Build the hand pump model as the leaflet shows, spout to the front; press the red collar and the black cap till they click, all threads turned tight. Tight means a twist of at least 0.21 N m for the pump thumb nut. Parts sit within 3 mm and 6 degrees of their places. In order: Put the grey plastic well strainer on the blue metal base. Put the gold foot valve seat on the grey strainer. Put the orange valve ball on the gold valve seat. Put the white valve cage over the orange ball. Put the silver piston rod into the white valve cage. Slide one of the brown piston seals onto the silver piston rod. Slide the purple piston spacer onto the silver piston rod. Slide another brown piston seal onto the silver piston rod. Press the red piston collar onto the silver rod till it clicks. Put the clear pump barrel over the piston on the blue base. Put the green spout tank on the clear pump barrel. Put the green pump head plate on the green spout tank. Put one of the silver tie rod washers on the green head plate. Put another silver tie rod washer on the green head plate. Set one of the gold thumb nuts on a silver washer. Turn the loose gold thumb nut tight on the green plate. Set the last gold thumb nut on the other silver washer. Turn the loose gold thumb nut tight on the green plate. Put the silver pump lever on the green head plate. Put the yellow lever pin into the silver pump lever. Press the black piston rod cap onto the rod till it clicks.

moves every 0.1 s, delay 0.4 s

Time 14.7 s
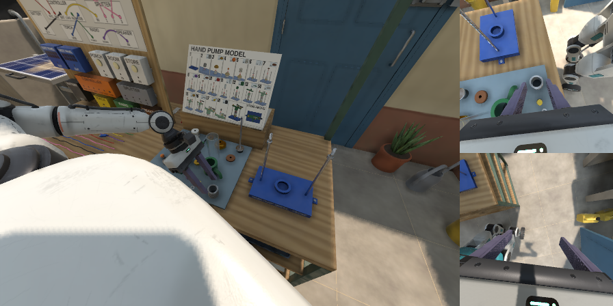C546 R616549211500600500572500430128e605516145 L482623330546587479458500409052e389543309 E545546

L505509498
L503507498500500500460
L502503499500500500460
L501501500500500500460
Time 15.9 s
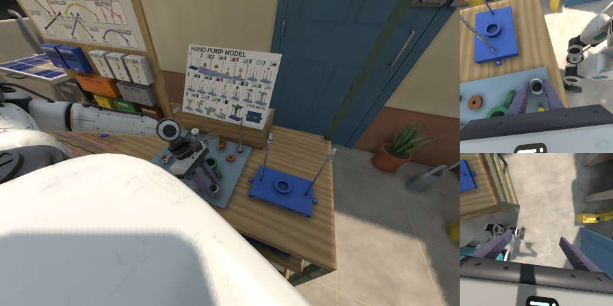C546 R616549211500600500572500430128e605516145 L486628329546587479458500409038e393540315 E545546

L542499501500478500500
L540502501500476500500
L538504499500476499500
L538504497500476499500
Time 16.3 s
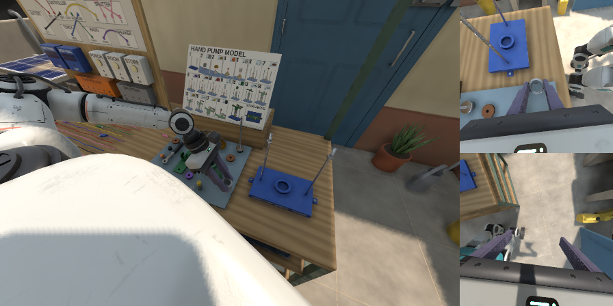C546 R616549211500600500572500430128e605516145 L501621330547587484468500405038e399539322 E545546

L537502496500476499500e548499524
L537499495500476500500e553500522
L536493495500475500500
L534489495500475500500
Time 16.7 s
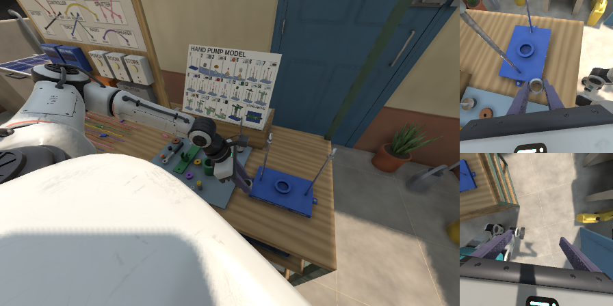C546 R616549211500600500572500430128e605516145 L518623330549587501502500400038e412538333 E545546

L533485497500476499500
L533485500500476499500
L530493511500477499500
L525502520500479500500e538502498
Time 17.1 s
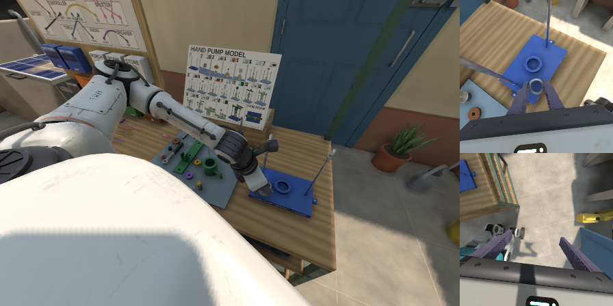C546 R616549211500600500572500430128e605516145 L532622328547587516533500405038e435539343 E545546

L516510521500485500500
L508514516500492499500
L503512508
L500508502
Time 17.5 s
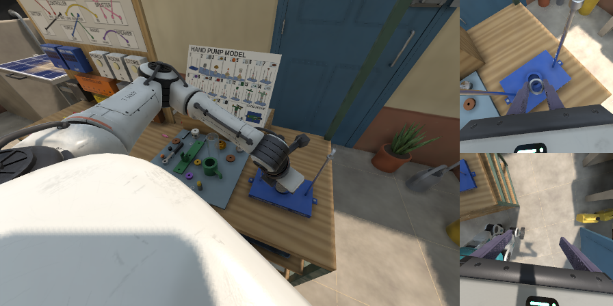C546 R616550211500600500572500430128e605516145 L548617331537587533567500426038e458540346 E545545

L500504500
hold
hold
hold
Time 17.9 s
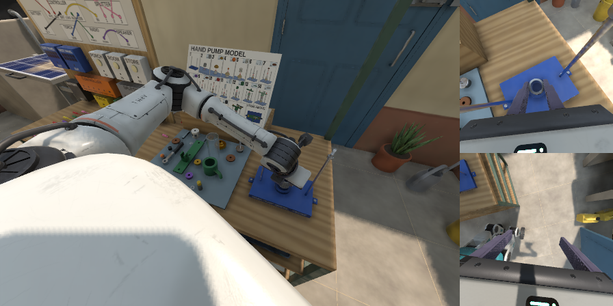C546 R616549211500600500572500430128e605516145 L551622336534586537574500433038e465542345 E545546

L500502500
L499505501
L499507501
L500508500
L500509500
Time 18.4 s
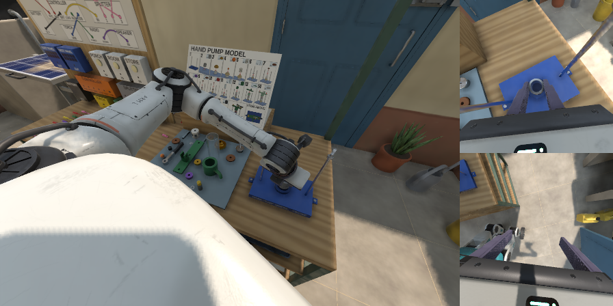C546 R616549211500600500572500430128e605516145 L551622336534586537574500433038e465543345 E545546

L500509500
hold
hold
hold
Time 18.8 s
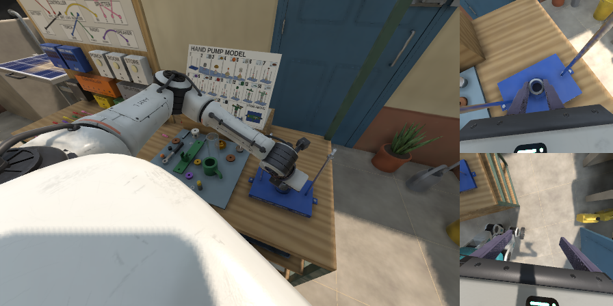C546 R616549211500600500572500430128e605516145 L551626336534586537574500433038e465544345 E545546

L500501500500500500512
hold
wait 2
L499495498
L495487494
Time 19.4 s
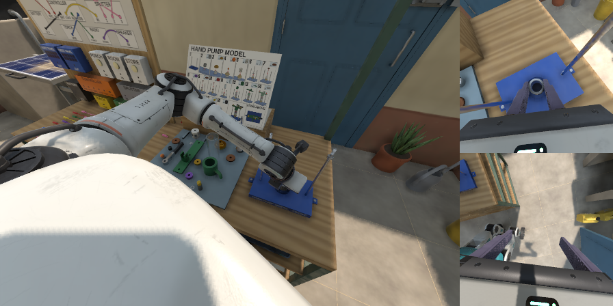C546 R616549211500600500572500430128e605516145 L551627336534586537574500433038e465546344 E545546

L488479488499501501500e493487502
L479475479498502503500e490481503
L468479480497503505500
L459491491495505507500
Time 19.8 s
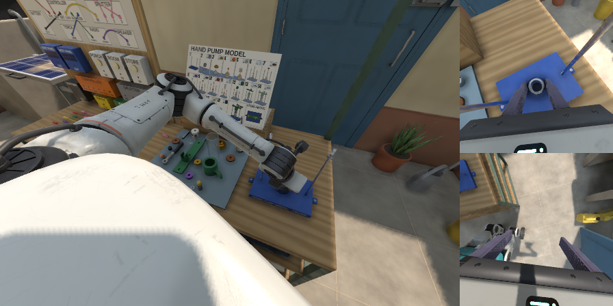C546 R616549211500600500572500430128e605516145 L551627336534586537574500433050e465546344 E545546

L456498508494506508500
L457499524494506508500
R500500500 L462497534494506508520
L466496539494506508500
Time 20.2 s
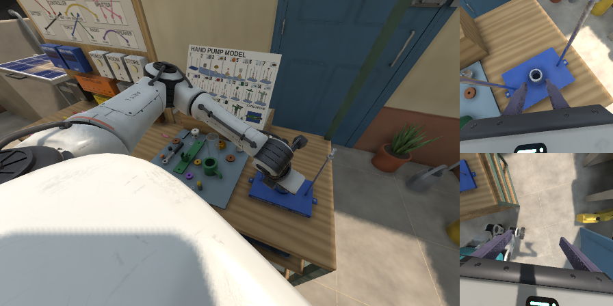C546 R616549211500600500572500430128e605516145 L542618329532588534572501431050e459540346 E545546

L470495541494506508500
L472495543494506508500e479493493
L474495545495506508500e489493496
L477497546495506508500
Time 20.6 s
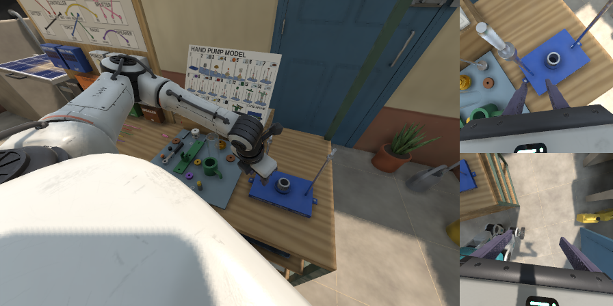C546 R616549211500600500572500430128e605516145 L524617337524594523565502424050e438536344 E545546

L479501547495507508500
L480504547495507508500
L478506545495506508500
L474507544496505507500
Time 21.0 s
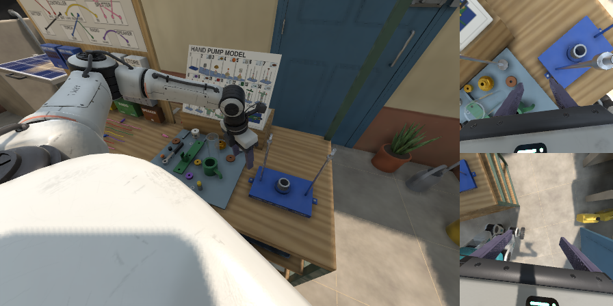C546 R616550211500600500572500430128e605516145 L511615355515598513558502419070e428534341 E545546

L472510543498504505500
L471514541499502503500e507504502
L476516532e505503502
L484517521
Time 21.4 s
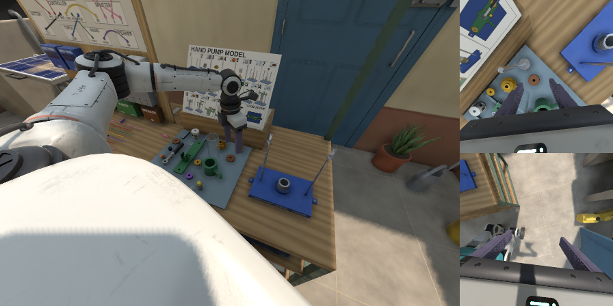C546 R616550211500600500572500430128e605516145 L502616375505600502550500413070e432535342 E545546

L492515511
L498510504
L500506501
L500503500
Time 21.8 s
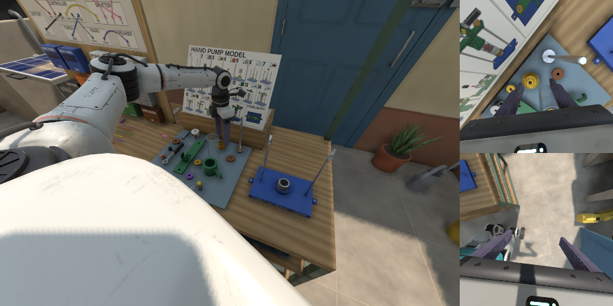C546 R616550211500600500572500430128e605516145 L490621392500600498547499412070e436537343 E545546

hold
hold
hold
L500508500
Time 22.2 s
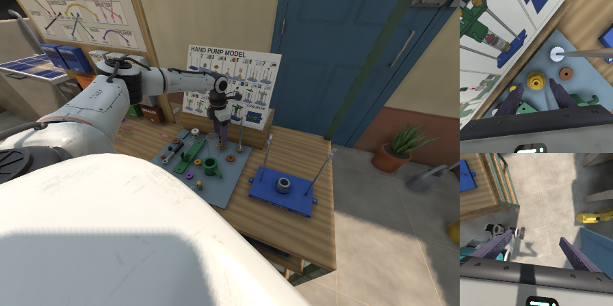C546 R616549211500600500572500430128e605516145 L488626394500600499547499412070e437538344 E545546

L500515500
L500518500
L501515500
L500512500
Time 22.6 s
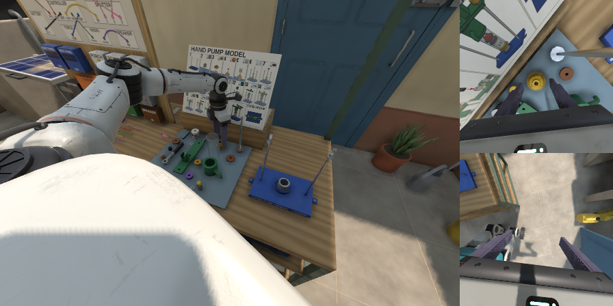C546 R616549211500600500572500430128e605516145 L488626394500600500547500412070e437538344 E545546

L500509500
L500505500
hold
hold
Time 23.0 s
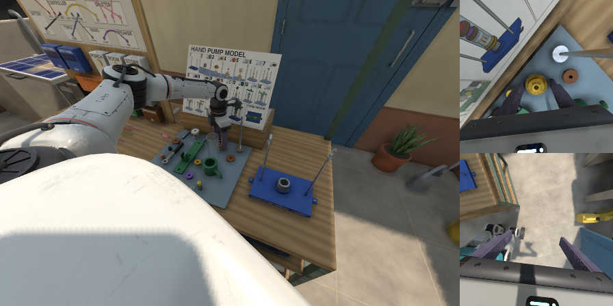C546 R616549211500600500572500430128e605516145 L488634394500600499547500412070e439541344 E545546

L500500500500500500460
L500500500500500500460
L500500500500500500460
L500500500500500500460
L500500500500500500490
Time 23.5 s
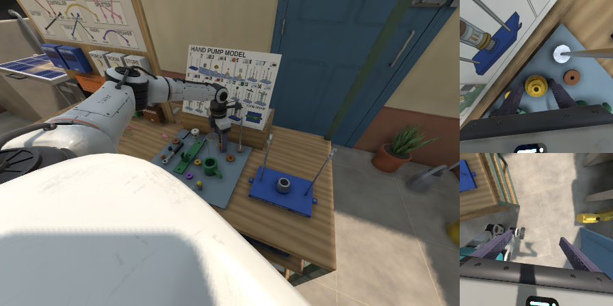C546 R616550211500600500572500430128e605516145 L488635394500600500547500412070e439542344 E545546

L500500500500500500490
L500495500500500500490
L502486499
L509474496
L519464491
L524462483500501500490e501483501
